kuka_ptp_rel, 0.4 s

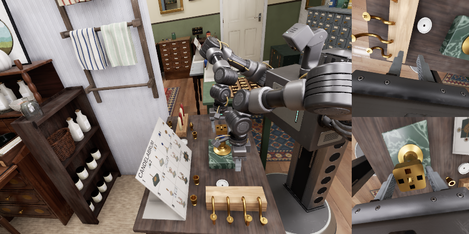R joints 127 11 -110 116 -63 27 -54, 427 -71 186, 0 0 -100, 94 -33 0, 68. L joints 134 21 -126 117 -56 28 -17, 464 178 186, 0 0 -100, -32 -95 0, 31. Torso joints 580. Base. Camera 728 692 780, -9 -85 -51, -97 19 -15

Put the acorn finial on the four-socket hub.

R: PTP_REL {A1 2.21, A2 0.44, A3 1.14, A4 -0.50, A5 -0.93, A6 2.41, A7 -0.25}
L: PTP_REL {A1 0.05, A2 0.03, A3 0.04, A4 0.12, A5 0.00, A6 -0.04, A7 0.10}
